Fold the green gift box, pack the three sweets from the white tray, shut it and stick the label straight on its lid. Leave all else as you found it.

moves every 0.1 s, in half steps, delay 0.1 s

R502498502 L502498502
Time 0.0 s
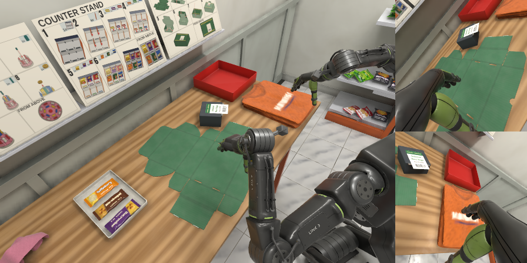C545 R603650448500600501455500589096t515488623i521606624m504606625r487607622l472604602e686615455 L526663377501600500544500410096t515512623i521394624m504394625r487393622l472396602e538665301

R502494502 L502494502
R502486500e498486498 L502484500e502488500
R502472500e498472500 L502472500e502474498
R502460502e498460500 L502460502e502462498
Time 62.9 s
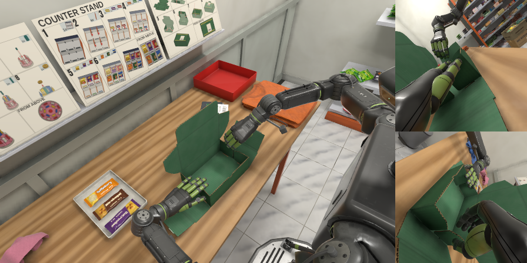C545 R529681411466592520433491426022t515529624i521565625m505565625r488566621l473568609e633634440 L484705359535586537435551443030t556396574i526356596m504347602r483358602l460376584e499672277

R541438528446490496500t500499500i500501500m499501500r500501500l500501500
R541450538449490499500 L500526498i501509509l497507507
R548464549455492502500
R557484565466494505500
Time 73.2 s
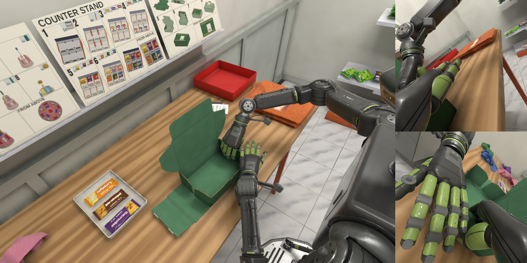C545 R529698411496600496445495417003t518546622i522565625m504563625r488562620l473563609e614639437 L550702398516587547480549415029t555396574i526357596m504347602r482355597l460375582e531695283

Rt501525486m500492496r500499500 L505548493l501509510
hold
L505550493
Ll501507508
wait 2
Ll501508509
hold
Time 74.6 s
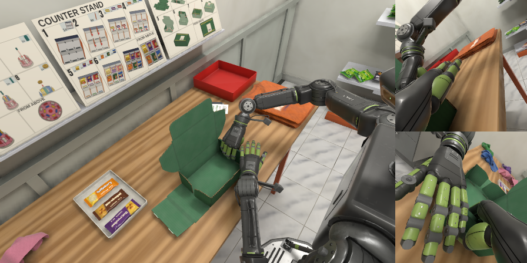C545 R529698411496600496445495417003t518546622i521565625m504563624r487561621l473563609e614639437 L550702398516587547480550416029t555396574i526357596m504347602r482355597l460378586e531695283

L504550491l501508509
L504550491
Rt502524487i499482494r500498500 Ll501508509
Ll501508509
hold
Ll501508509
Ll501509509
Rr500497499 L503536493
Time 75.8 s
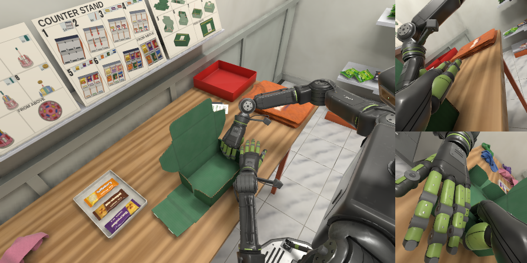C545 R529698411497600495445494417003t518546622i521565625m504563624r487561621l473563609e614639437 L550695398520588543482547413029t555396574i526357596m504347602r482355597l462386594e526693287

L496466501l499494494
Ll498490491
Ll498486487
Ll498486486
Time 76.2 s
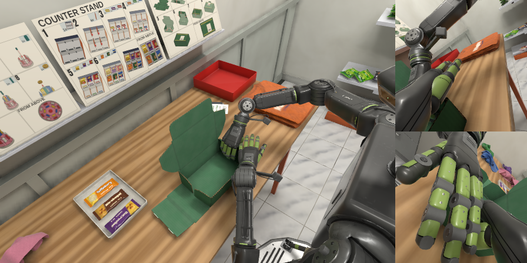C545 R529698411497600495445494416003t518546622i521565625m504563624r487561621l473563609e614638437 L549692398521588542483545413029t555396574i526357596m504347602r482355597l462389596e524692288

L495494497500506500500l497486485
L492500492492516493500l497486485
L492508490490518492500l498489488
L494520493495512497500l497489487
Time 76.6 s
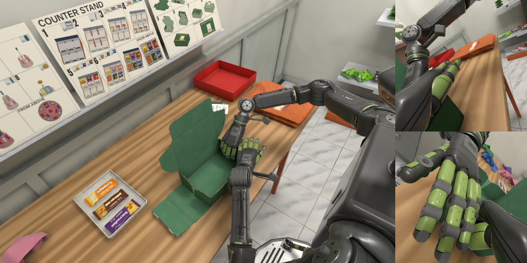C545 R528698411497600494445494416003t518546622i521565625m504563624r487561621l473563609e614639437 L549694396529589535478541411029t555396574i526357596m504347602r482355597l462380588e520689288

L500532498l497491489
Rt500523487 L502540498l496494491
L500534500
L500522498l496500499
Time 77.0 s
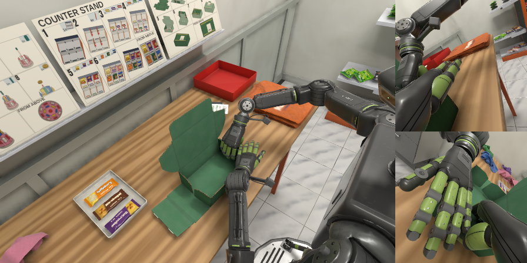C545 R528698411497600494445494416003t518546622i521565625m504563624r487561621l473563609e614639437 L549700396528589536476543413029t555396574i526357596m504347602r482355597l461372578e521690286

Ll496501500
Ll496502502
hold
L500520498l496503503
L500526498l497503503
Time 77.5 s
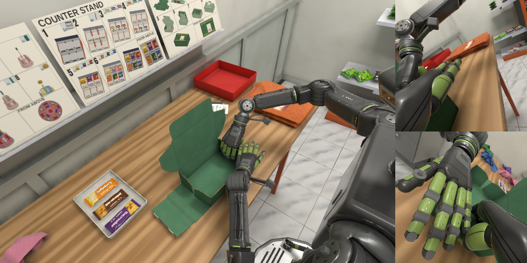C545 R528698411497600495445494417003t518546622i521565625m504563624r487561621l473563609e614639437 L549700396527589537475543413029t555396574i526357596m504347602r482355597l460372579e521690286

L499532496l497504503
L501536496l497504504
L501540496l497505504
L501542494l497505505
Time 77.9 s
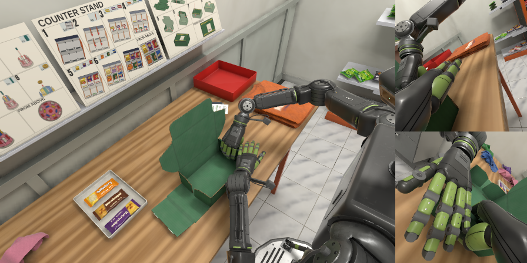C545 R528698411497600495445494417003t518546622i521565625m504563624r487561621l473563609e614639437 L549700396526588539475545414029t555396574i526357596m504347602r482355597l460373579e522690285

L501544494l496506505
L503546493l496507506
L503548493
L501546494
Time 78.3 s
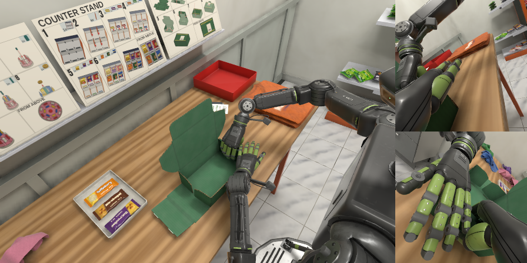C545 R529698411497600495445494417003t517546622i521565625m504563624r487561621l473563609e614639437 L549702396525588539474545415029t555396574i526357596m504347602r482355597l458374579e522691285

L501540494485500489500l498506506
Rt501523488m501492497r501497499
Lr500501502l499505507
Ll499505507
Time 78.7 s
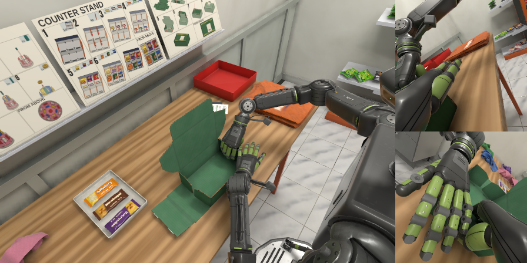C545 R528698411496600496445495417003t518546622i521565625m504563624r488560621l473563609e614639437 L549702396525589539474545414029t555396574i526357596m504347602r482354596l459375580e522691285

Ll499506508
R501510496t501513494i499490497m500496498r500498500 Lr500501501l500506508
R501508496t500501500i500499500m500499500r500499500 Ll500506509
R501504496t500498500i500502500m500502500r500502500l500502500 L501528494r500501501l500507509
R500502498t500497500i501504500m500504500r500504500l500504500 L501502494r500502502
R500498500500500500500t499485501i500509500m500510500r500508500l500510500 L501476494486500491500r500502502
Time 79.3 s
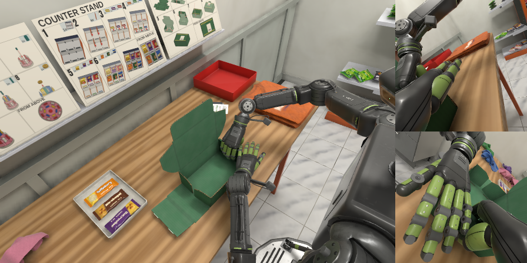C545 R529699410497600496445495417007t517543623i521567625m504564624r487562621l473564609e614639437 L549701396525589538475544414029t555396574i526357596m504347602r482355597l460375582e521690285

R498492500t498478501i500511500m500510501r500509500 L499452494r500501500l499506507
R500482498500502500500t498483501i500506500m500505501r500507500l500506500 L491440479495500495500r500499499l500504505
R500468492502506500500t499491501i500498500m500499501 L477446450l501498499
R500458490504510499500i500495500m500498500 L462460422l501495495
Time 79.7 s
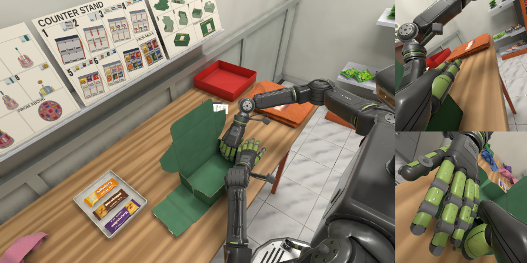C545 R528697411498600496444495417036t516524624i521576625m504573625r487571621l473573609e615637438 L547692392528590533476540412029t555396574i526357596m504347602r482355597l459383591e516687285

R498454490503512497500e508468507 L449468407500502500500
R498456492502512498500e503468505 L439474407
R499458494502512498500 L426478416502504502500
R499458494502512498500 L416480426504506501500e475462422
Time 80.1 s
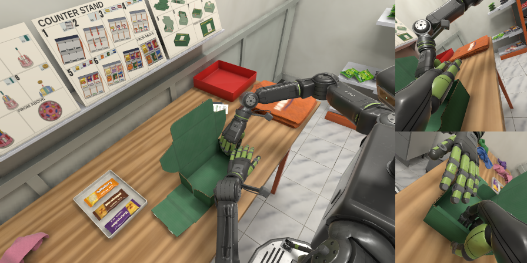C545 R528688409499600498438498422035t515522625i521572625m504572625r487572621l473574609e616632439 L536686376528590533475540412029t555396574i526357596m504347602r482355597l460378586e510683270

R501458494503512497500 L407482432504506501500e479464435
R501464496504508499500 L400484438505508503500
R502480498500504500500 L399484440505508503500
L399484442505506503500
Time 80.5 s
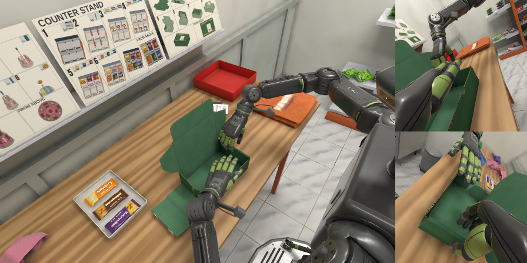C545 R528680409500600500431500427035t515522625i521572625m504572625r487572621l473574609e617627439 L516682361528589535471543415029t555396574i526357596m504347602r482355597l460377585e505675254

R502500500500500500500 L399484442505506503500
L399484440503508503500
L399484440503508503500
L401482442505506503500
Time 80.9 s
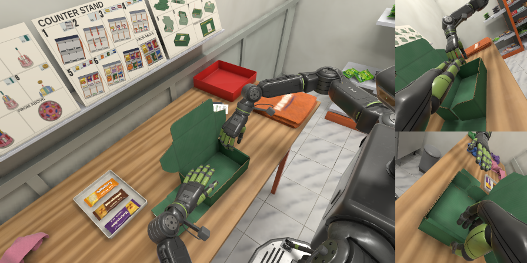C545 R528679408500600500431500428035t515522625i521572625m504572625r487572621l473574609e617627439 L490679347528589537465545418029t555396574i526357596m504347602r482355597l460377585e501667249

L401484442505506503500
L420486454502506502500
L462492478
hold
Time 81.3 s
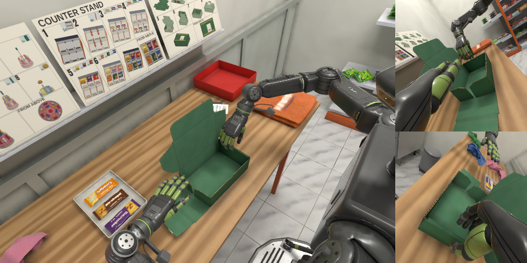C545 R528679408500600500431500428035t515522625i521572625m504572625r487572621l473574609e617627439 L471676336529587539461548422029t555396574i526357596m504347602r482355597l460377585e498663251

hold
hold
hold
hold
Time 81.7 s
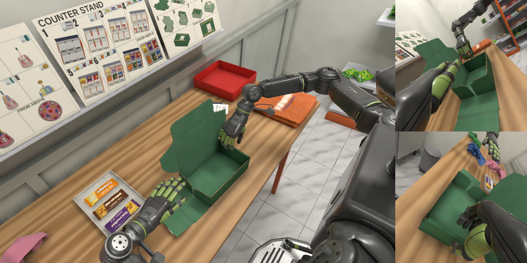C545 R528679408500600500431500428035t515522625i521572625m504572625r487572621l473574609e617627439 L471676336529588539461547421029t555396574i526357596m504347602r482355597l460377585e497663251

R504498499
hold
R504498501
hold
hold
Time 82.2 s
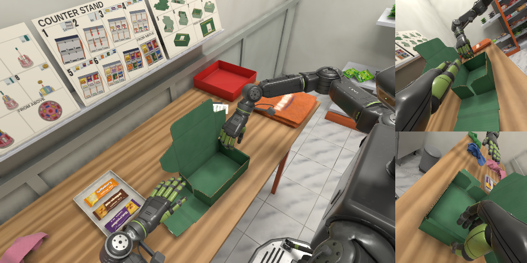C545 R528679408500600500431500428035t515522625i521572625m504572625r487572621l473574609e617627439 L471676336528588538461547421029t555396574i526357596m504347602r482355597l460377585e497663251

Li500500501
Lt507505502i500503504m500501501
Lt522527517i498510511m500510509r501504504l501500501
Lt518557535i496525521m500524517r502514512l503503505
Lt488582545i495532522m500536519r503521517l507510511
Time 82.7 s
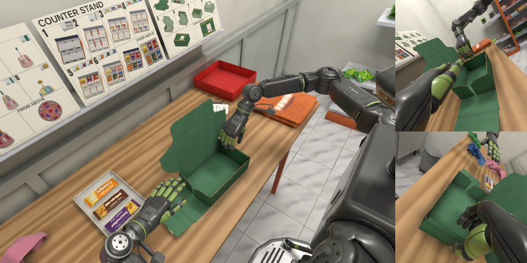C545 R528679409500600500431500428035t515522625i521572625m504572625r487572621l473574609e617627439 L471676336528588538461547421037t571411583i525363604m504353608r483358600l460377586e497663251

Lt442589533m500531513r504525516l510516514
Lt448559515i499514507m500519506r503519510l508511510
Lt464531500m500511502r502516507
Lt487512497l502504503
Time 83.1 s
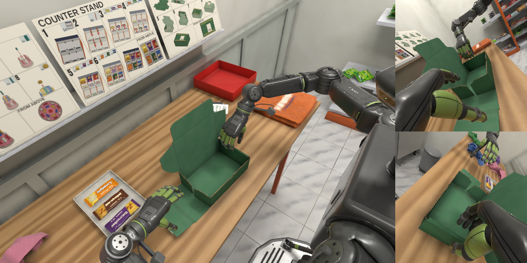C545 R528679409500600500431500428035t515522625i521572625m504572625r487572621l473574609e617627439 L471676336529588538461547421096t529501626i521392623m504388625r487384618l470391599e497663251

R502498498t500496500i500503500m500504500r500504500l500504500 L502498500t493499499i500504501m500506500r500509502l501505503
R475500471t500484500i500515500m500516500r500514501l500515500 L498504498500500502500t497488500i500512501m500513500r500514500l501509505
R445504436t500478500i500522500m500521500r500522500l499521498 L493510497502498502500t498486501i500514501r500512500
R440520431m500517500r500516500e426506480 L489514496502498502500t499488500i500513500m500512500r500512500l501506503
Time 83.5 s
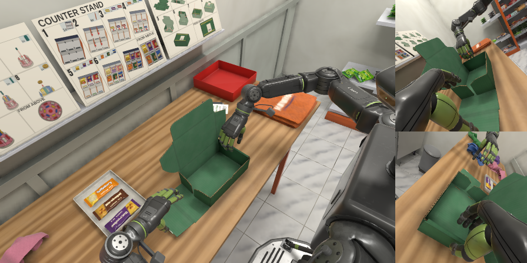C545 R524680404500600500431500428054t515513625i521581626m504582625r487581622l473585609e610627438 L470677336528588539460547421084t516502624i521403625m504402625r488402622l472401605e498663251

R453536445r500509499e440508480 L489514496502498502500t500488500i500512500m500512500r500512500l501510503
R475556469r500503500 L491514498502498502500t500489500i500512500m500512500r500512500l500511503
R494574489 L491514498t500488500i500512500m500512500r500512500l500511501
R502574500 L492512500501498504500t500496500i500505500m500511500r500510500l500511500
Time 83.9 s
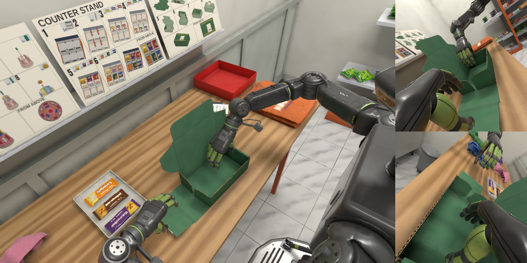C545 R515688394501600500431501428080t515500625i521594625m504594625r487594621l472596607e602630435 L467681336527587541461549422058t515489624i521417625m504415625r488415622l473412609e498664252

R504564499 L492512500503498503500t500498500i500505500m499505500r500505500l500504500
R502548500 L491512498502498502500t500498500m499503500r500503500l500504500
R502536500 L489512496502498502500t500497500
R504524501 L489514496t500495500i500502500m500503500
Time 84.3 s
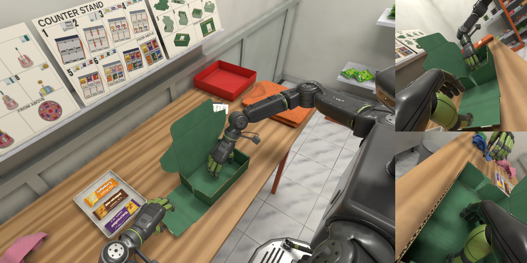C545 R515701394500600500431500428080t515499624i521594625m505594625r487595622l472596607e601638433 L465684335525587542462549422044t515484625i521425625m504424625r488424622l472421609e498665253

R507524505 L487516499500498502500t500498500i500501500m500501500
R507524505m499503501 L488514501500498502500
Rt500503500m498504501 L488514501503498503500t500501500i500499500
Rt499503500 L488514501
